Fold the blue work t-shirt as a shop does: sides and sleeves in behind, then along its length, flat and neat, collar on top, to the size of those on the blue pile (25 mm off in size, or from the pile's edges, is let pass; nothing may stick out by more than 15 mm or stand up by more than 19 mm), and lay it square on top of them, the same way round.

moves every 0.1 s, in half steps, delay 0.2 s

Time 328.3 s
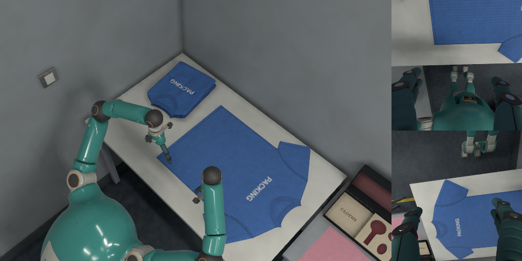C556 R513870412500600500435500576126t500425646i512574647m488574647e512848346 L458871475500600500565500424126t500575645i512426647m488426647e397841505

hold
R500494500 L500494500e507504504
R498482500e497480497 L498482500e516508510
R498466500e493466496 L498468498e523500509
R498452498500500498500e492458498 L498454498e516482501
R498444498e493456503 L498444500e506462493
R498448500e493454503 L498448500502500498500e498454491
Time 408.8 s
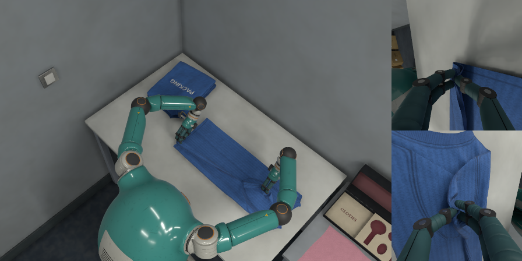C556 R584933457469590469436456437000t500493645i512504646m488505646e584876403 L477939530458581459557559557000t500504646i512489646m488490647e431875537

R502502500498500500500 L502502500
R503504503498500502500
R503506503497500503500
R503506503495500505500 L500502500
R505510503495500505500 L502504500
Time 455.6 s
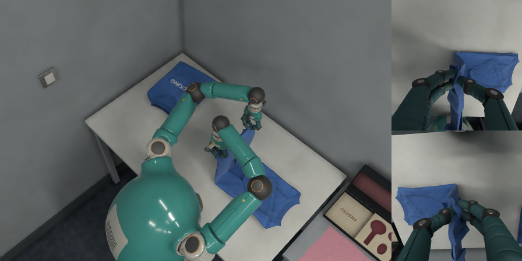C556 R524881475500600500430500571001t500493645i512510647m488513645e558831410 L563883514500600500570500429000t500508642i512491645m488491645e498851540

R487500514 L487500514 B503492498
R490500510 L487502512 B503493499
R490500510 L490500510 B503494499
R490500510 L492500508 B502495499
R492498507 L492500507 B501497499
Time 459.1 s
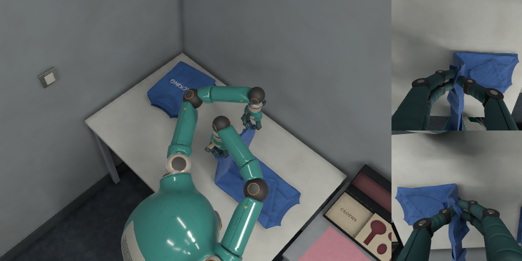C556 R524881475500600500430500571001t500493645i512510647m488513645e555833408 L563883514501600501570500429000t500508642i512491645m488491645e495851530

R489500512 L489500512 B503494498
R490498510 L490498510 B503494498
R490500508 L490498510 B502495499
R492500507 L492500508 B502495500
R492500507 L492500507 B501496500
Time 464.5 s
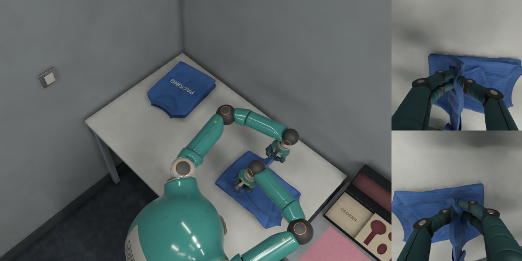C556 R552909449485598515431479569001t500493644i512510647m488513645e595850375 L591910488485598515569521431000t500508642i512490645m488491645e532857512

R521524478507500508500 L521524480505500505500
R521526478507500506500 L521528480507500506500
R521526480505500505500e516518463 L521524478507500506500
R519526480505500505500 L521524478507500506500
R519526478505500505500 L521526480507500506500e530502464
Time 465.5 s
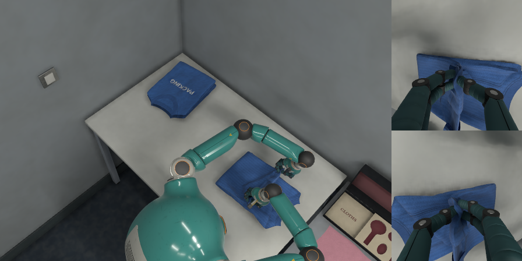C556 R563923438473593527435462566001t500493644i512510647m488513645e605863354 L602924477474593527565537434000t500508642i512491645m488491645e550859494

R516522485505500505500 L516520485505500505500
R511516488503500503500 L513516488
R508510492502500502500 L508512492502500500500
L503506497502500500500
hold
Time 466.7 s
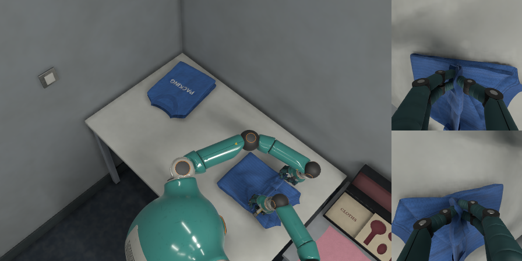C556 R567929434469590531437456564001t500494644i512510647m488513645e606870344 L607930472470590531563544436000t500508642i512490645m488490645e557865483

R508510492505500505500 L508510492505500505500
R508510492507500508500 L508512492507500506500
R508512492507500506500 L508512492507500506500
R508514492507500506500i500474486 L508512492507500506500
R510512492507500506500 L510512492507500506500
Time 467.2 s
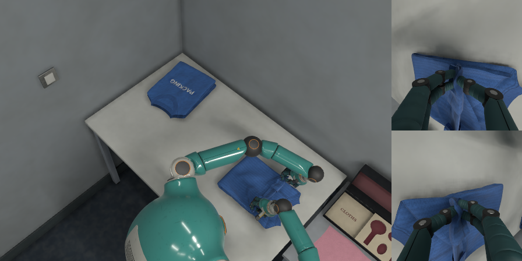C556 R569932432465587535439450562001t500494644i512510647m488513646e606874339 L608933471465587535561550438000t500507642i512490645m488490645e560868476

R510512490507500506500 L508512492505500505500
R508510492505500505500 L508510492505500505500
R506510493505500505500 L506510493505500505500
R505508495 L505508495503500505500
R503504497502500502500 L505504497
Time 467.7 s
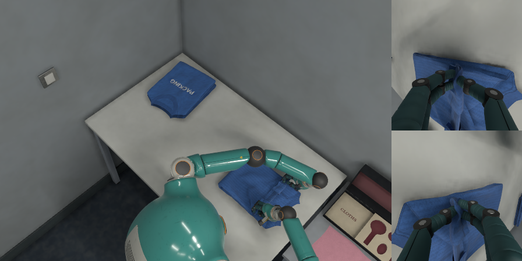C556 R571935430461583540442444559001t500494644i512510647m488513646e606879333 L610936468460583540558556441000t500507642i512490645m488490645e563872465

R500502498 L502500498502502500500
hold
hold
L500500500
Rt500525484i500476487m500480491 Lt500480488i500519490m500519490
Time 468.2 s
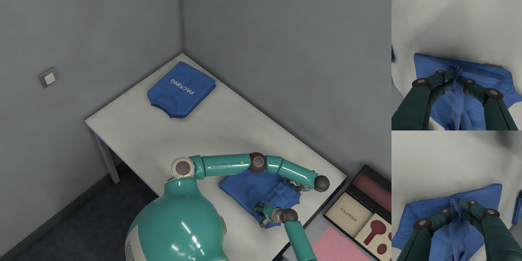C556 R572936429459581542443441557001t500494644i512510647m488513646e606881331 L611937468459581542557559442000t500507642i512490645m488490645e564875460

Rt500512492i500488493m500490495 Lt500492495i500508495m500508495
Rt500490500i500507498m500506500 Lt500511502i500491500m500491500
Rt500477502i500518500m500515501 Lt500522503i500481501m500482501
Rt500475502i500520500m500517501 Lt500524504i500480502m500480502
Rm500512501 Lt500515502i500487501m500487501
Rt500494500i500506500m500505500 Lt500505501m500495501
Ri500501500m500501500 Li500499500
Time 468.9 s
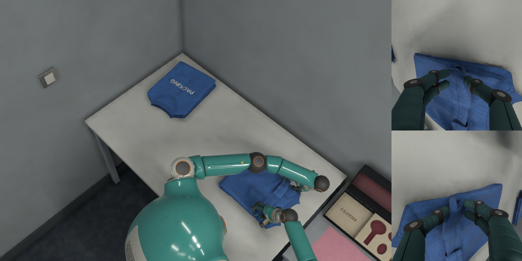C556 R572936429459581542443441558032t500475645i512524647m488525646e606881331 L611937468459581542557559442032t500525645i512476646m488476646e564874461

Rt500502500
Ri500499500
Rt500501500
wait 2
R502500502498500498500t500494500i500506500m500506500 L498500500497498497500t500506500i500494501m500494500
R502498502493500494500t500485500i500514500m500514500 L498500500493498494500t500514500i500486501m500486500
R501498504488500489500t500482500i500518500m500518500 L498500502488500489500t500518500i500482500m500482500
R500498508485500484500 L494500501485500484500
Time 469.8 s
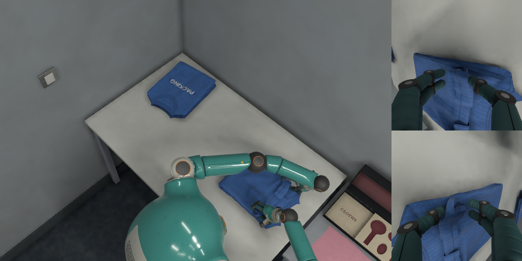C556 R572936429459581541443442558044t500469645i512530646m488530646e606880331 L611937467459582541557558442045t500531646i512470647m488470647e564874462

R500498508481500482500m500507500e502462546 L492498500481500482500
R502498509480500479500e501458553 L492498498480500481500
R502498509480500479500e498462555 L492500498478498479500
R502498509480500479500 L492502498478498479500
R502498509478500479500 L492498498478500479500
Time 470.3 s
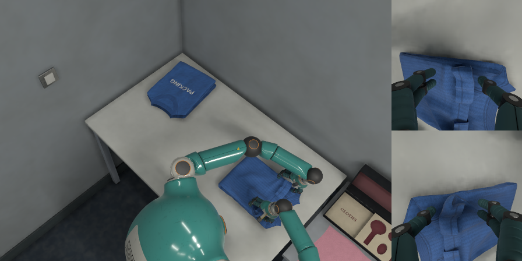C556 R573936430472592528435460565079t500451646i512547646m488547647e606872342 L610937467472592528565540435079t500549646i512453647m488453647e559868479

R503500507478500479500 L492500498480500481500
R503500507480500479500 L492502498480500481500
R505502507478500479500 L493504496478500479500
R505504507478500479500 L491504496478500479500
R502502509480500479500 L493502496478500479500
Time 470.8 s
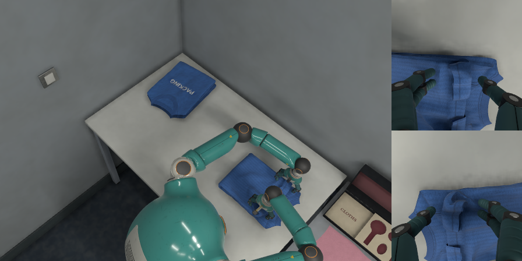C556 R574936432491599509430487570079t500451646i512548646m488548647e604864358 L608937466491599509570513430080t500549646i512452647m488452647e549867497

R503502507480500479500 L495504497478500479500
R503504505480500479500 L494504499480500481500
R502502502483500484500 L496502499483500484500
R502500500486500487500 L500500498486500487500
R508500493492500492500e491490514 L506502493492500492500
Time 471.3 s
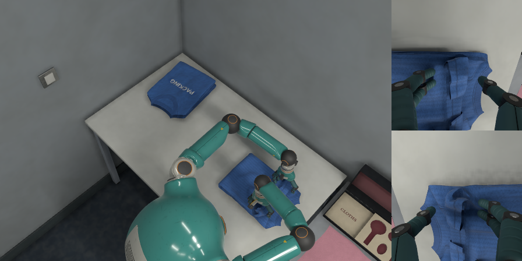C556 R575937433511599489431516570079t500451646i512548646m488548647e598860374 L606938464511599489570484430080t500549646i512452647m488452647e537870510

R511502488e501490494 L511500486
R516502481 L518500481
R521500478498500500500 L521500478498500500500
R524502476498500498500 L523502478498500498500
R524500476498500498500 L524500476
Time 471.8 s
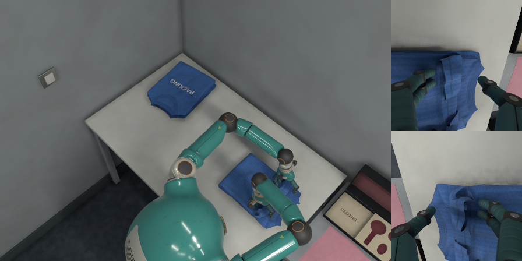C556 R578937431517597482432525569080t500451646i512548646m488548647e596858376 L609938461518597482568475432080t500549646i512452647m488452647e536871511

R524500476 L524500476
R524500476 L524500476498500498500e521496480
R521502478i500499500 L523500478
R521502478498500498500i500498500 L521500480
R521500478 L519502478
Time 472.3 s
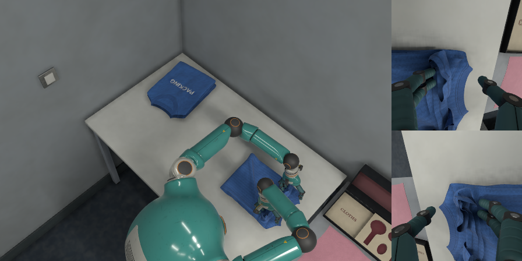C556 R584937424518596481432526569080t500451646i512549646m488548647e599857369 L615938455519596481568473432080t500549646i512452647m488452647e542872505

R521500480 L521500478
R521502480 L521500478
R519502480i500500501 L519500480
R519500480 L518502481
R518500483i500501500 L518500483
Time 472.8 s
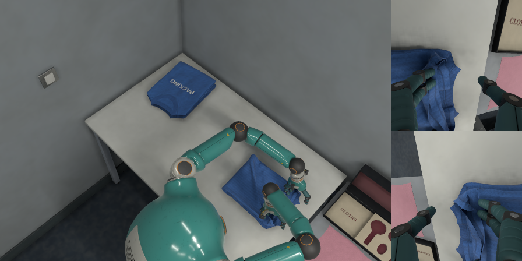C556 R590937419519596481432527568079t500451646i512548646m488548647e601857363 L621938449519596480568473432080t500549646i512452647m488452647e547873499

R516500485502500502500 L514498485
R511496488e501488484 L511496488502500502500
R510486490502500502500e503486478 L511488488503500503500
R510476490503500503500e504490474 L510478490503500503500
R508472490503500505500e501484476 L508472492503500505500
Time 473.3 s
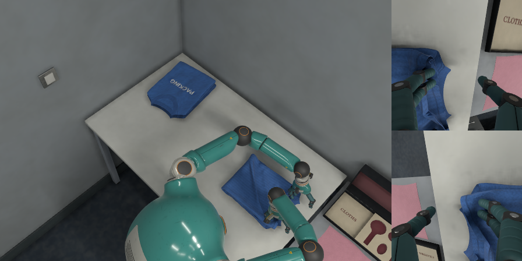C556 R595937414518597481432526569080t500451646i512548647m488548647e603856357 L625938445519596481568473432080t500549646i512452647m488452647e551873494

R508468493503500505500e501484478 L508466493505500505500
R505472497505500503500e501488478 L505472495505500505500
R500478498505500503500e500488482 L500478498505500505500
R498478500505500505500 L500474502505500503500
R493486503505500507500 L496486507505500505500
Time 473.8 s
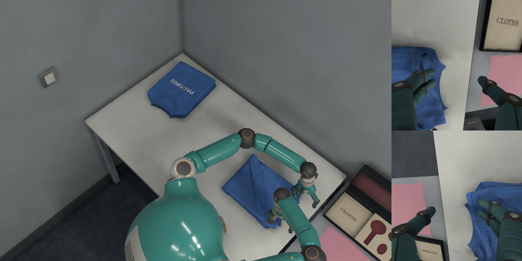C556 R596930412515598485431521569080t500451646i512549647m488548647e603853350 L627931443514598485569479431080t500549646i512452647m488452647e555869488

R490484506505500505500 L497482512505500505500
R486486507505500505500 L493482515507500506500
R479486510507500508500 L489484520507500506500
R477488513507500506500 L489486524505500505500
R477492513505500505500 L489488524505500505500
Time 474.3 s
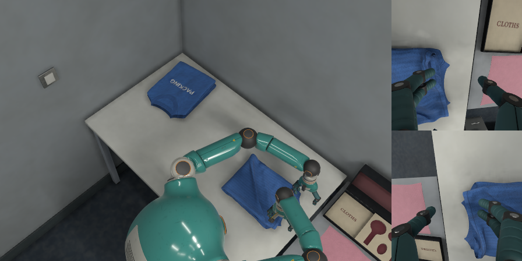C556 R594925413510599490430514570080t500451646i512549647m488548647e603850348 L627925445510599490570486430080t500549646i512452647m488452647e556865486

R479494512503500505500 L489490522505500505500
R483496511503500503500 L492494519503500505500
R486496507503500503500 L495496513502500502500
R493498505 L496498507
hold
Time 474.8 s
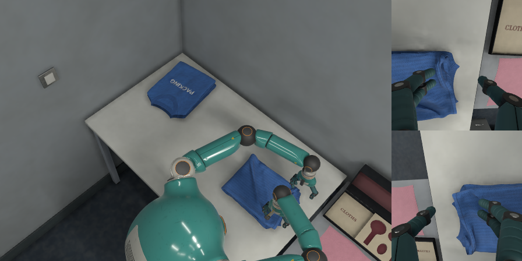C556 R589923416506600494430508571080t500451646i512549647m488548647e603850348 L624923451506600494570492429080t500549646i512452647m488452647e554863488

Ri500499500
hold
R500500500t500504500i500496500m500496500 Lt500495500i500504500m500503500
R495500505t500512500i500488500m500488500 L495500505t500487500i500512500m500511500
R487500512t500511500i500488500m500488500 L489500512502500500500i500512500m500511500
R479500520t500509500i500488500m500488500 L484500519t500491500i500512500m500512500
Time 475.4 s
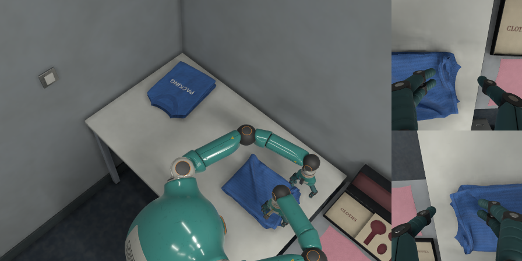C556 R587922417504600496430506571076t500453646i512546647m488546647e603850349 L623922452505600495570493429076t500547646i512454647m488454647e554862489

R472500525i500495500m500495500 L478500524502500502500t500498500i500503500m500503500
R467500530502500502500t500505500i500495500m500495500 L473502531t500486497i500510498m500510498
R464502533t500505500i500496500 L468502532t500498500i500501500m500501500
R464502535t500507499i500494499m500494499e489496543 L468502534502500502500t500487497i500511498m500511498
R466502534502500500500t500502500i500498500m500498500e488492538 L470502534t500502501i500500501m500501501
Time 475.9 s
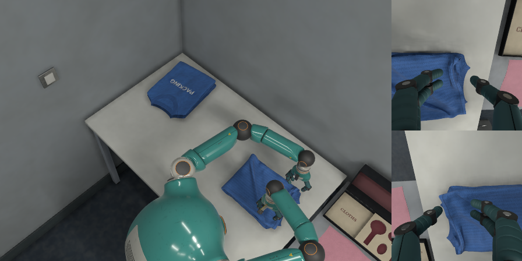C556 R580922424504600496430505571050t500465646i512533647m488533647e602851355 L617923459504600496571494429045t500531645i512469646m488468646e550862495

R467502532 L470504532502500502500
R467504530502500502500 L471504530m500497501
R469504530 L471504530502500502500
R469504528502500500500 L472504533
R471504529502500500500 L473506531502500502500
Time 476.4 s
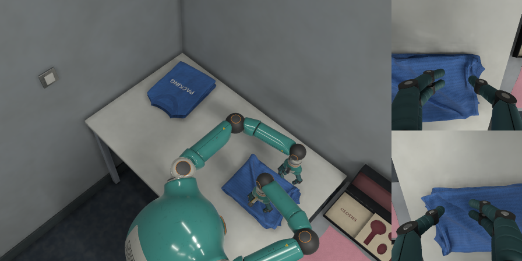C556 R571923432502600497430504571044t500469646i512530647m488530647e599851366 L608923468502600497571496429044t500531645i512470647m488470647e543861504

R471504529502500502500 L473506531
R472504527502500502500 L473508531502500502500
R474506525 L473508529
R474506525504500501500 L473508529502500500500
R474506525 L473506529502500500500
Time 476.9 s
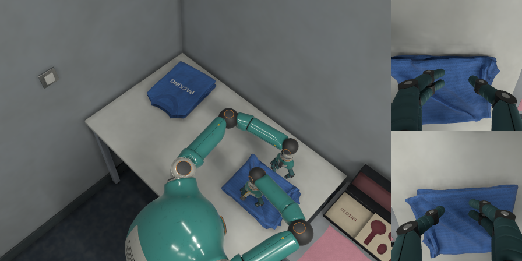C556 R563924440501600498430502571045t500469646i512530647m488530647e595852375 L601925476501600499571499429045t500531646i512470647m488470647e535861511

R474506523 L473508529502500502500e474490517
R477508522e484500525 L473510529502500502500e476494515
R477512522e485500523 L473514529
R477518522 L471520530
R479524522 L471524529
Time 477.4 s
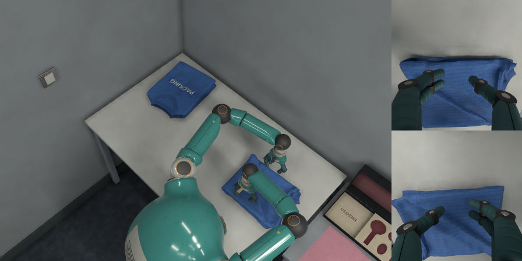C556 R556926447501600500430501571045t500469646i512530647m488530647e592854382 L593927484500600500571500429045t500531646i512470647m488470647e528860516

R482528519 L476528525
R487532512 L484532519
R492534507 L491534512
R495534505502500502500 L495534505
R495532503 L498532502
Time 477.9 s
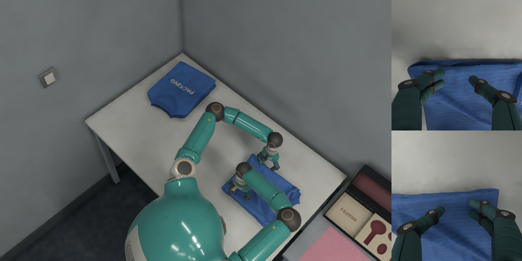C556 R551934451501600499430501571045t500469646i512530647m488530647e588858389 L587935491500600500571500429045t500531646i512470647m488470647e520863520

R500526500 L498526502
R500520500 L500518502
L500510500
hold
R500500500
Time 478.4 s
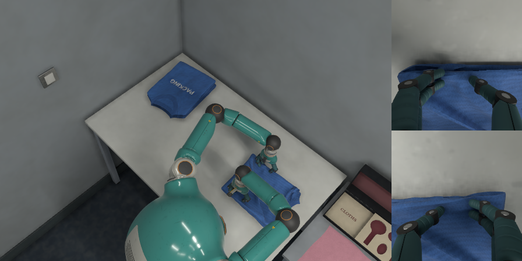C556 R550941452500600500430500571044t500469646i512530647m488530647e587863390 L586942492500600500571500429045t500531646i512470647m488470647e520866521

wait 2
R500500502
R497500503 L498500502
R495500505 L497502503
R492500507 L497502505
R490502506 L494500507
R490502508 L494500507
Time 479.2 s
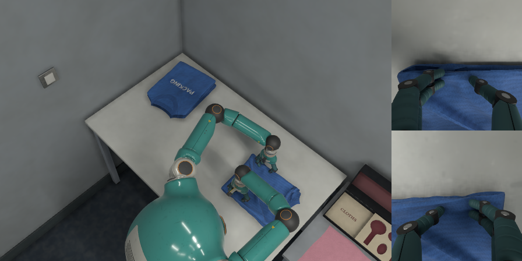C556 R550941453500600500430500571045t500468646i512530647m488530647e587863391 L586942492500600500571500429045t500531646i512470647m488470647e520866521

R492500510e489496512 L494500507
R492498510e490492510 L494500507
R490500508 L494500507
R490502508 L495500505
R490500508 L495500505
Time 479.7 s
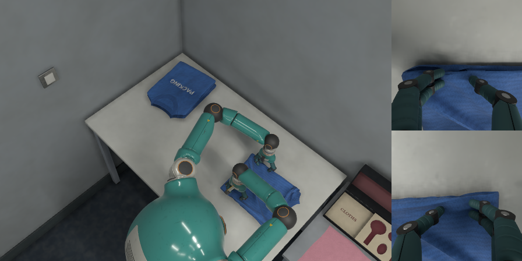C556 R547941455500600500430500571045t500468646i512530647m488530647e585863394 L584942494500600500571500429045t500531646i512470647m488470647e518866522

R490500508 L496500507
R490500508 L496502507
R490500508 L494502507
R490500510 L494500507
R490500510 L494500507
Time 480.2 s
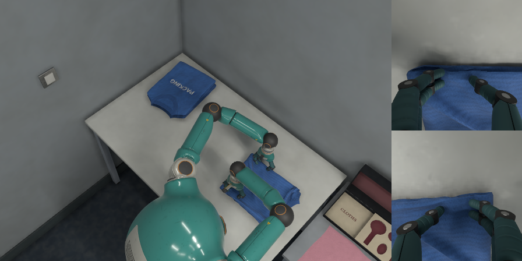C556 R544941457500600500430500571045t500468646i512530647m488530647e582863396 L583942495500600500571500429045t500531646i512470647m488470647e517866523

R490500508500498498500t500501500 L494500507500502500500
R490500508 L494500507
R492500508500500500500 L495500505
R492500507 L495500505
R495500505
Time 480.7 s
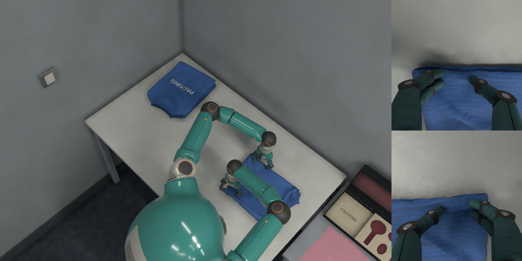C556 R542941460501600500429501571045t500468646i512530647m488530647e580864399 L581942497500600500570500429045t500531646i512470647m488470647e515866523

R495500503 L498500502
R498500502
Ri500501500
Rt500500499
hold
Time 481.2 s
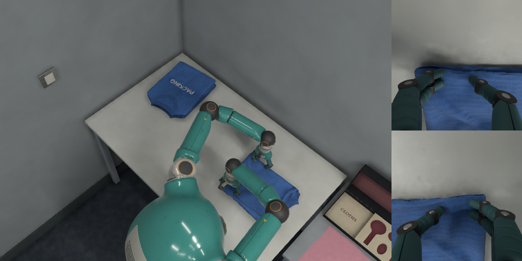C556 R540941461500600500429500571045t500468645i512530647m488530647e579864400 L581942498500600500570500429045t500531646i512470647m488470647e514866524

hold
hold
Rt500501500
hold
hold
Rt500501501
hold
hold
hold
hold
Ri500502500
hold
hold
Rt500500499i500501500
hold
hold
hold
hold
hold
hold
hold
Rt500500501
Ri500500501
hold
hold
hold
Ri500501500
hold
hold
Ri500501499
hold
hold
hold
hold
hold
hold
hold
Ri500501501
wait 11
Ri500500499
hold
hold
R500500500503500503500i500500501 L500500500502500502500
R500498500505500505500m500501500 L500500500505500505500
R502496498507500508500 L502500498509500506500
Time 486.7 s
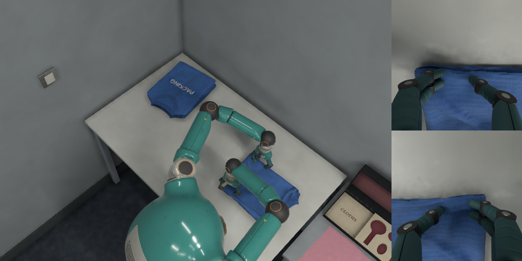C556 R540941461500600500429500571045t500468646i512530646m488530647e579864400 L581942498499600500570501429045t500531646i512470647m488470647e514866524

R502496498508500508500t500501499 L502500498510500508500
R502496498512500511500 L502502498510500510500
R500496498512500513500 L502500498510498510500
R500498498512500513500 L500500498512498511500
R500500500508500508500 L500500500510500508500
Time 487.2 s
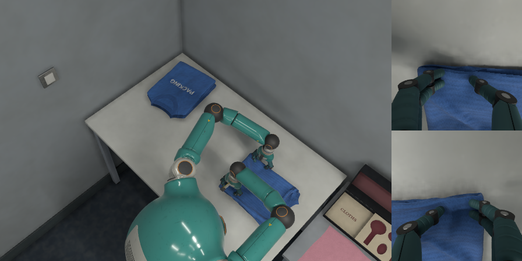C556 R541940461493599508430490571045t500468645i512530647m488530647e584865395 L581942498493599507570510429045t500531646i512470647m488470647e519866522

L500500502
R498500502502500502500 L497502503
R497500503 L497502505
R497500503 L497500505
R495500505 L495500505
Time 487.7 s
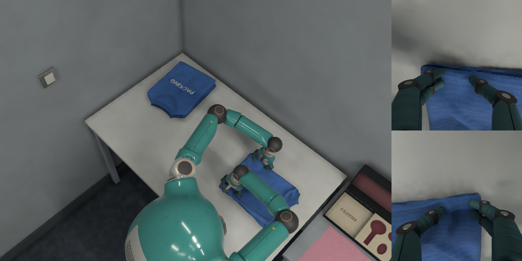C556 R540940461486598514431481570045t500468645i512530647m488531647e587867391 L581942498487598514569519430045t500532646i512470647m488470647e523866520

R494500507 L492500507
R492500507t500500501 L492500508e493492503
R492500508 L492500510
R492500510 L491500512
R490500510 L489502512500500502500
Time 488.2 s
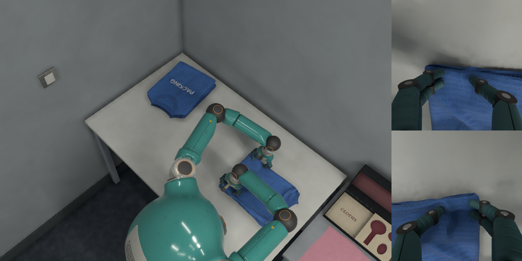C556 R539940462486598514431481570045t500468646i512530647m488531647e586868392 L579942500487598514569519430045t500532646i512470647m488470647e521865520

R490500510 L489500512
R490500510 L489500514
R492500510t500501499 L489500512
R492500508e489494512 L490500510
R494500507 L492500508
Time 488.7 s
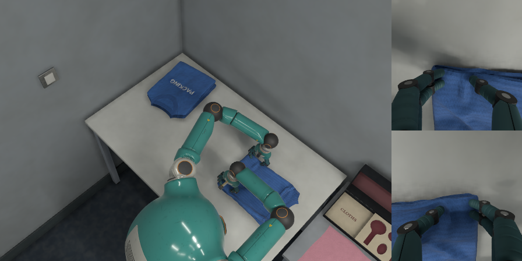C556 R536940465486598514431481570045t500468646i512530647m488531647e584868395 L576942503487598513569519430045t500532646i512470647m488470647e518865522

R495500503 L495502505
R498500502
L500500502
hold
hold
hold
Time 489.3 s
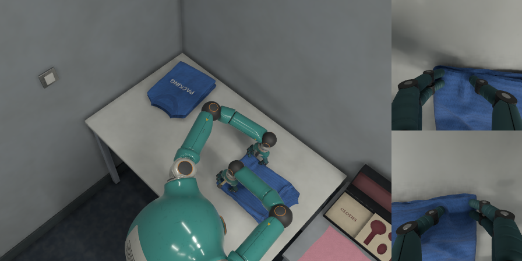C556 R535940466486598514431481570045t500468645i512530647m488531647e582867397 L575942505487598513569519430045t500532646i512470647m488470647e516864523

Lt500499499
hold
hold
hold
hold
hold
Lt500500501
hold
hold
Lt500499500
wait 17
Rt500500501
hold
hold
Rt500500499
hold
hold
hold
hold
hold
hold
hold
hold
hold
hold
hold
hold
hold
hold
hold
hold
Lt500500499
hold
hold
R500496500 L500496500
R500490500498500498500 L500490500498500498500
R500480498497500495500 L500480498497500495500t500499501
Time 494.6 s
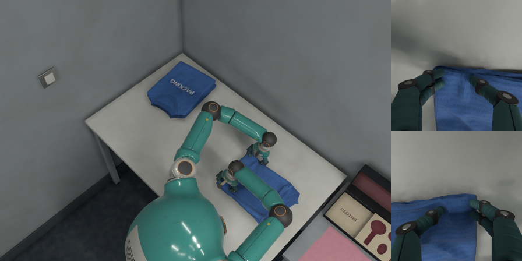C556 R535940466486598514431481570045t500468645i512530647m488531647e582867397 L574942505487598514569519430045t500532645i512470647m488470647e516864523

R500472498495500495500 L500470498495500495500t500500501
R503466497493502494500 L503464497495500495500
R505466495493502494500 L503464495493500494500
R508468493495500495500 L506468493495500495500
R510474492495500495500 L506472491497500497500
